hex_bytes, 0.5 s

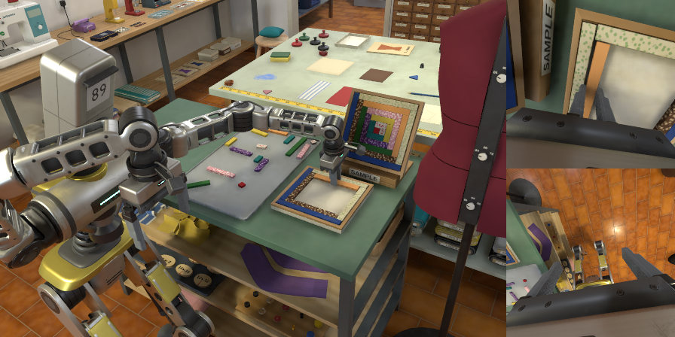R -217 558 654, 0 100 0, -56 0 -83, 110. L 204 890 1217, 8 99 9, -56 12 -82, 18. Base. Camera 927, -4 56 83, 100 8 0

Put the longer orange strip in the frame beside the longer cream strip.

8008008008008008000008038048097F67ED7FEBB6800800800
